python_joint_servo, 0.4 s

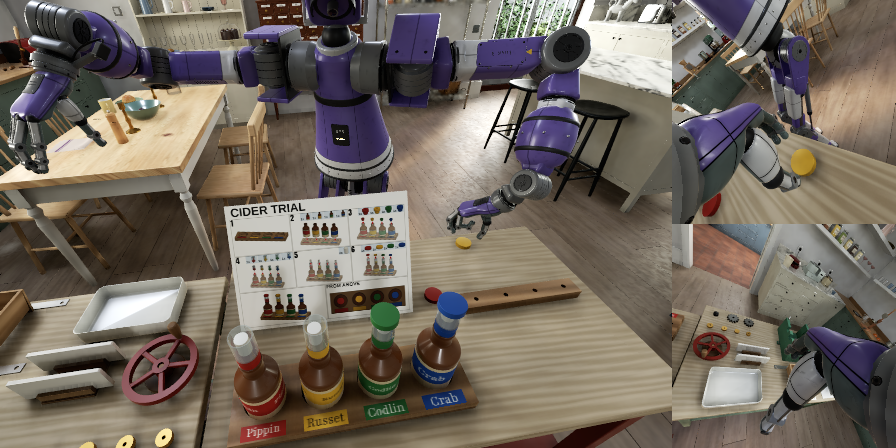R joints 106 73 -62 97 -104 81 -155, 516 -395 410, 0 0 -100, 100 -6 0, 96, tips 15 -12 123, 21 106 124, 4 106 125, -13 107 122. L joints 71 105 -111 109 130 -48 -135, 108 406 59, 0 0 -100, 21 98 0, 57, tips 15 -11 124, 24 -83 125, 6 -83 126, -10 -40 66. Torso joints 486. Base. Camera 871 262 643, -74 -26 -62, -30 95 -4
right.servo_j([1.843, 1.273, -1.091, 1.687, -1.818, 1.416, -2.709])
right.gripper.move(0.096)
right.move_thumb(0.015, -0.012, 0.123)
right.move_index(0.021, 0.106, 0.124)
right.move_middle(0.004, 0.106, 0.125)
right.move_ring(-0.013, 0.107, 0.122)
left.servo_j([1.232, 1.830, -1.945, 1.900, 2.269, -0.845, -2.359])
left.gripper.move(0.057)
left.move_thumb(0.015, -0.011, 0.124)
left.move_index(0.024, -0.083, 0.125)
left.move_middle(0.006, -0.083, 0.126)
left.move_ring(-0.010, -0.040, 0.066)
torso.move(0.486)
base.move(0.000, 0.000, 0.000)

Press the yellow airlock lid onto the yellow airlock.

left.servo_j([1.226, 1.826, -1.961, 1.891, 2.267, -0.843, -2.396])
left.move_ring(-0.010, -0.041, 0.066)
